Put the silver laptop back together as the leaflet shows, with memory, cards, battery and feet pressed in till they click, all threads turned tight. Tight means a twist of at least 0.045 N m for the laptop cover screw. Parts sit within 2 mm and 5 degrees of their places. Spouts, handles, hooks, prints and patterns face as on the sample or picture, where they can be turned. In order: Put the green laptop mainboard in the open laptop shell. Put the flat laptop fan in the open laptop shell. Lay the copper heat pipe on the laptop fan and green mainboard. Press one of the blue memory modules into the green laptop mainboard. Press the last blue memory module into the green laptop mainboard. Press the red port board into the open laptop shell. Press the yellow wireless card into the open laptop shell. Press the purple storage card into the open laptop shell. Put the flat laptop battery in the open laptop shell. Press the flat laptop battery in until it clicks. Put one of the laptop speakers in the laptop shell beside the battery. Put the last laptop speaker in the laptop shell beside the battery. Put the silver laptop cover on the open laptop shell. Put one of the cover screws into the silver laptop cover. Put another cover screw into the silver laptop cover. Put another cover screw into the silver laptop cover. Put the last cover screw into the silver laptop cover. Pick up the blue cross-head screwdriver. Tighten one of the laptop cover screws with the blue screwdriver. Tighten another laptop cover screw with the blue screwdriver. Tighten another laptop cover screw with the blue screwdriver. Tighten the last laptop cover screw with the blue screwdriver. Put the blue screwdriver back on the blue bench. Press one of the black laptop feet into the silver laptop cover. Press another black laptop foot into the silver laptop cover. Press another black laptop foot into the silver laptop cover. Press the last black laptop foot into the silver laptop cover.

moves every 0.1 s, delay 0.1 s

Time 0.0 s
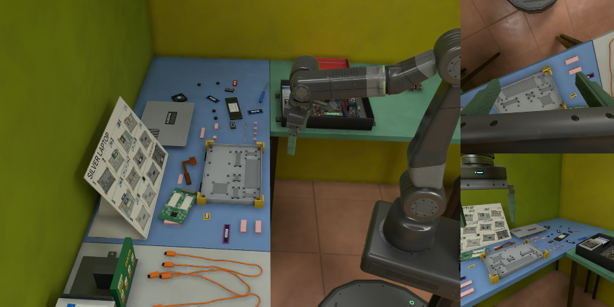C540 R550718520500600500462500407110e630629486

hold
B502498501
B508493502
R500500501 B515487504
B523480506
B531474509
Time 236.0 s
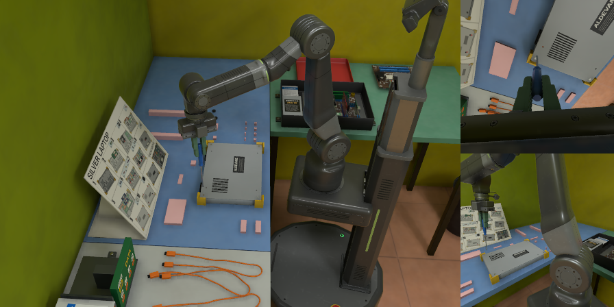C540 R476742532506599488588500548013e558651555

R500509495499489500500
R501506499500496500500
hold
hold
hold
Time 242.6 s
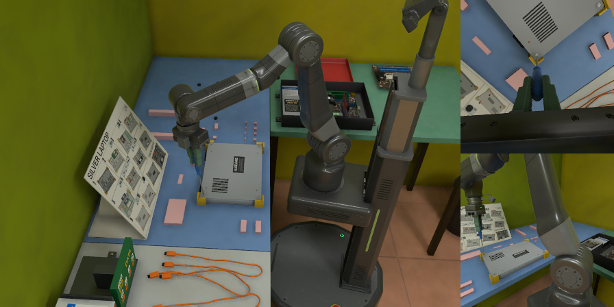C540 R473747528512599492585485450013e550654551

R503499500494448504500
R503500501493448504500
R502500502493448504500
R502499502494448505500
R503499502494448505500
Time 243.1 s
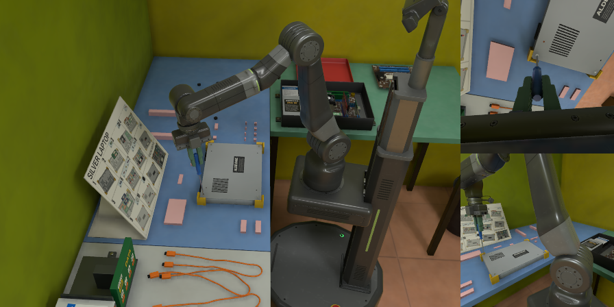C540 R474747528512599492590492544013e551654551

R504499502494451504500
R502499502496469502500
R501499501
hold
R501499500500500500500
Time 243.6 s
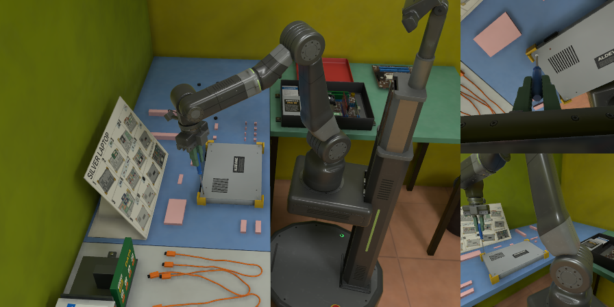C540 R475747528512599492553500585013e551653551

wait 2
R502499501
R502500501
R501501500
R499501498
R498501497
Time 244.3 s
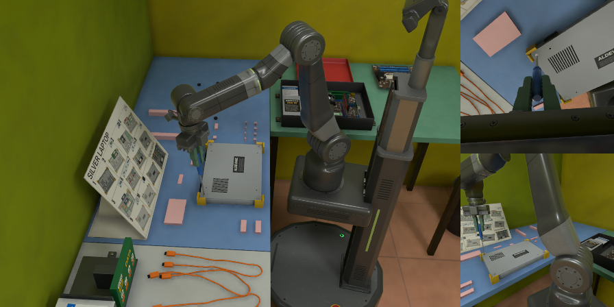C540 R475747528512599493553500585013e551653551

R498501500
R498500502
R499500505
R501500505
R502500502501504501500
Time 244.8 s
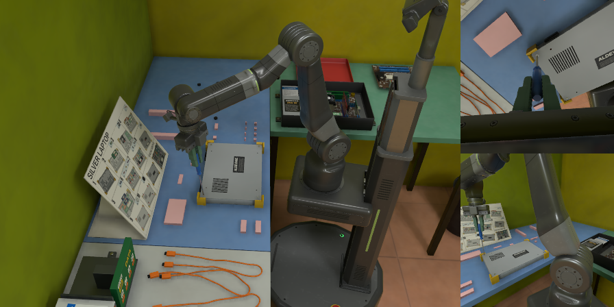C540 R474748528513599492553500585013e550654551

R502501499502506501500
R502501499502505500500
R501500500500502500500
R501500500
hold
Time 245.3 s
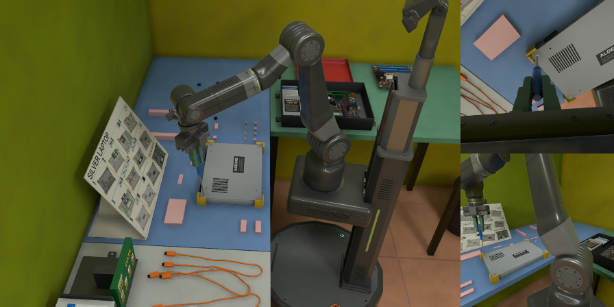C540 R475748528512599492558499581013e551654551

R501500500500503500500
R501500500502518499500
R501500500504535497500
R500500500506547496500
R500500500506552496500
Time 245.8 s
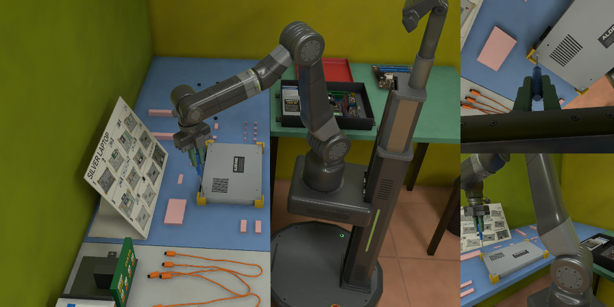C540 R474748528512599492582495557013e551654551

R500500500506553496500
R500500500506553496500
R499500500507554495500
R499500500507554495500
R500500501506554496500
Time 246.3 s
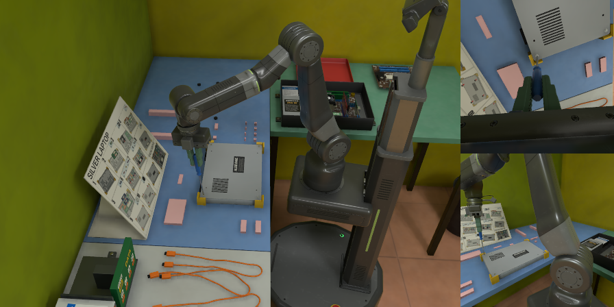C540 R474748528512599493591486462013e550654551

R500500502506554496500
R500500502506554496500
R500500501506554496500
R501500501506554496500
R501500502506553496500
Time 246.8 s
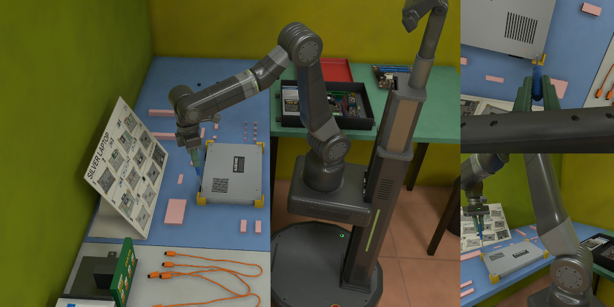C540 R473748528512599493516491402013e550654551

R501500502506553496500
R501500502506554496500
R502500502506554496500
R502500501506554496500
R502500501506554496500
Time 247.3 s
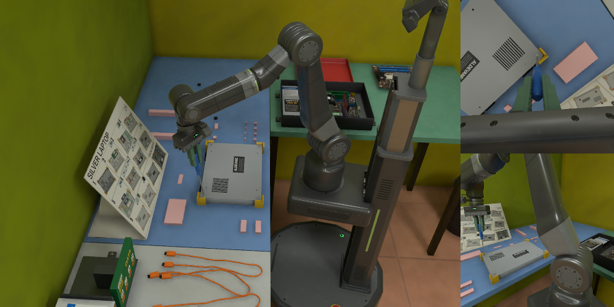C540 R473748529512599492427504432013e550654551

R502500501506554496500
R502500501506554496500
R502500500507554496500
R502500500507553496500
R502499500506549496500
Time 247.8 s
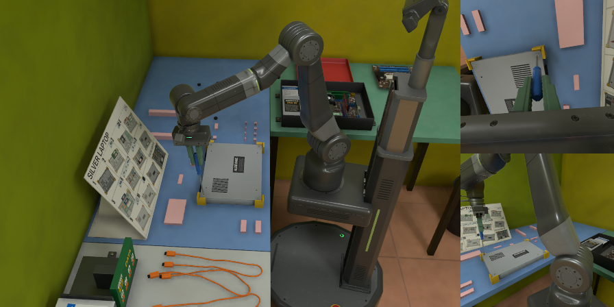C540 R474748529512599493404514525013e550654551

R502498500503530498500
R501496500500505500500
R500495501497478502500
R500497501494458503500
R500499501493448504500
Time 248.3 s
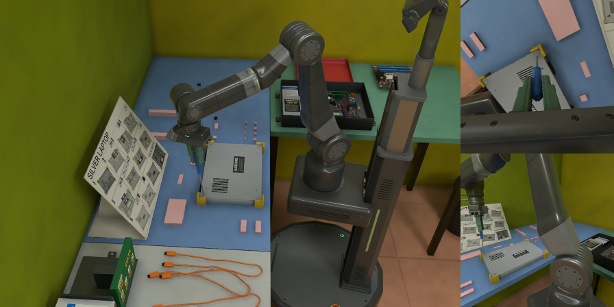C540 R474747529512599492409514538013e551654552

R499500501493447504500
R499500500494447505500
R500500500494447505500
R500499499493447504500
R500499500493447504500
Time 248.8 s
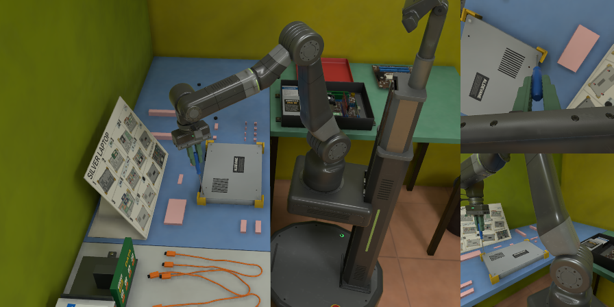C540 R474747529512599492417506444013e551654551

R500500500493447504500
R501499499494446504500
R501499499494446504500
R501499499493447505500
R501499499493447504500
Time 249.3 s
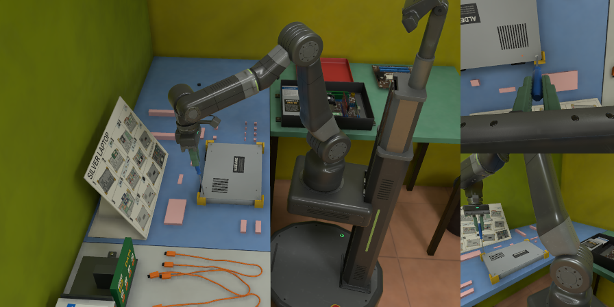C540 R473747528513599493501492400013e550654551

R501499499493447504500
R501499499493447504500
R502499500493447505500
R503499500494446505500
R503499501494446505500
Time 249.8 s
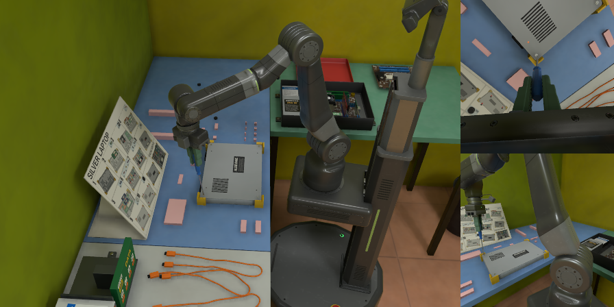C540 R474747528512599492584485447013e550654551

R502499501493447504500
R502499501493447504500
R502500501494447504500
R503499501494447504500
R503499502493447504500
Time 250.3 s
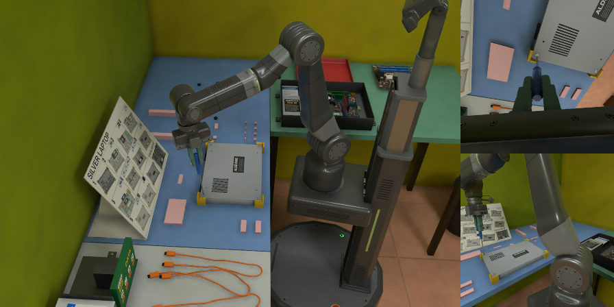C540 R474747528512599493590492542013e551654551

R503500502493450504500
R503501502496468503500
R502501501
R500501498
R498501497500500500500
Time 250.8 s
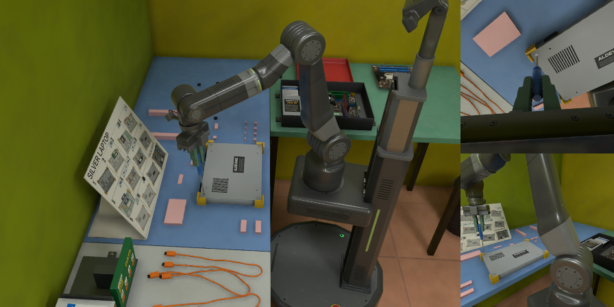C540 R475748528512599493553500585013e552653551

R497501499
R498501502
R499500505
R500500505
R501501503501504501500
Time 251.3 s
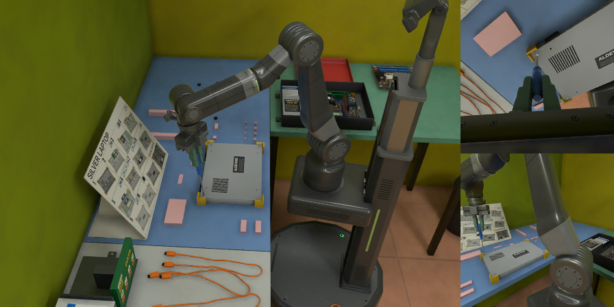C540 R474748529513599492552500585013e550654551

R502501499502507500500
hold
R502500499
hold
hold
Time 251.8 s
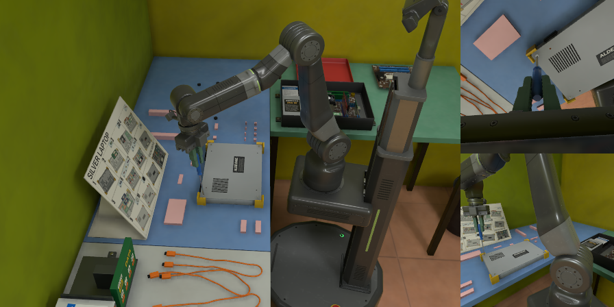C540 R475748528512599493558499582013e551654551

R501500500502519498500
R500500500504538497500
R500500500506548496500
R500500500506551496500
R500500500506553496500
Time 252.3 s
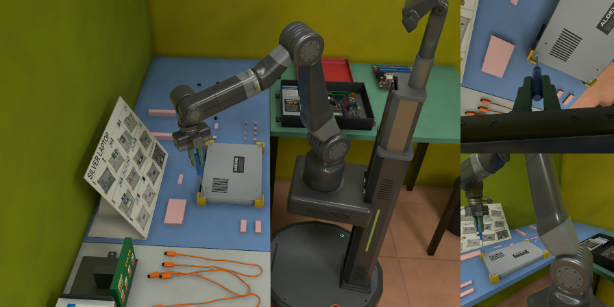C540 R474748528512599492592492539013e551654551

R500500500506554496500
R499500500507554495500
R499500500506554495500
R500500501506554496500
R500500501506554496500
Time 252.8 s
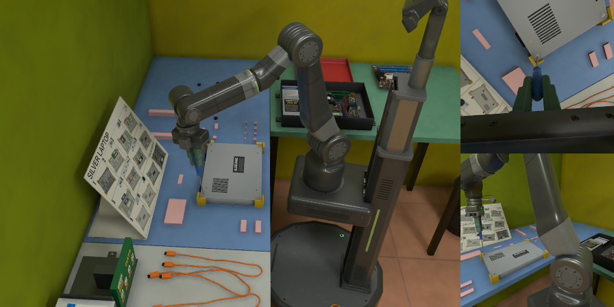C540 R473748528512599493582486444013e550654551

R500500501506553496500
R500500501506553496500
R501500502506554496500
R501500502506554496500
R501500502506554496500
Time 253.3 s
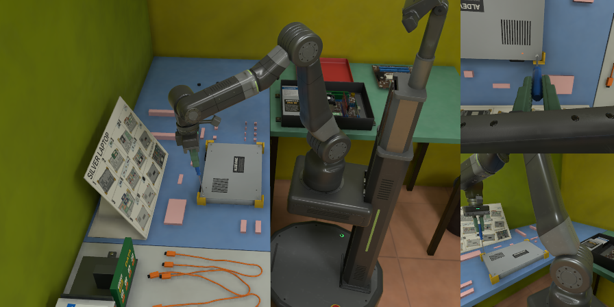C540 R473748529512599493497493400013e550654551

R501500502506554496500
R502500501506554496500
R502500501506554496500
R502500501507554496500
R502500501506554496500
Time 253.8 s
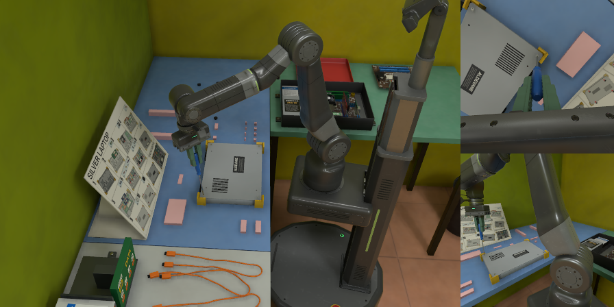C540 R474748529512599493415507449013e550654551

R502500501506554496500
R502500501506553496500
R502500500506553496500
R502499500506550496500
R502497500504530498500
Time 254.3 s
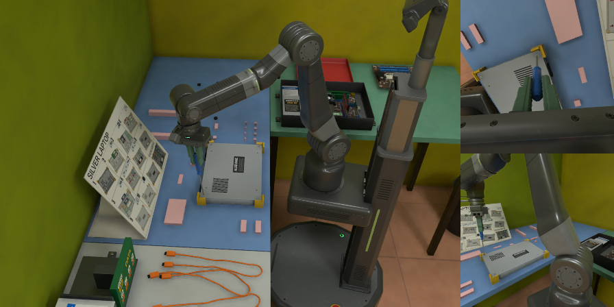C540 R474748529512599492411515543013e550654551

R501496500501505500500
R500496501497478502500
R500498501494457503500
R500499501493448504500
R499499500493447504500
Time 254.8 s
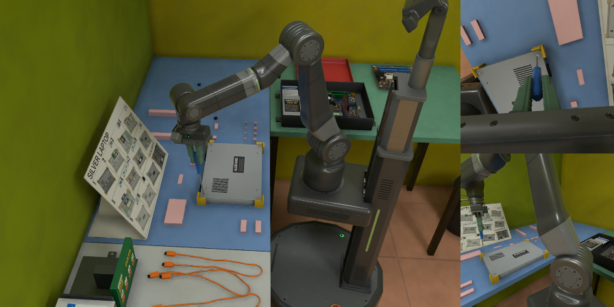C540 R474747529513599492403514519013e551654552

R499499500494447505500
R500500500494447505500
R500500500493447504500
R500500500493447504500
R500499500493447504500
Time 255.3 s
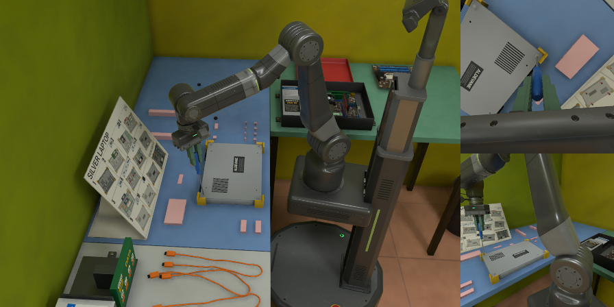C540 R473747529512599492430503429013e550654551

R501499499494446504500
R501499499494446504500
R501499499493447504500
R501499499493447504500
R501499499493447505500
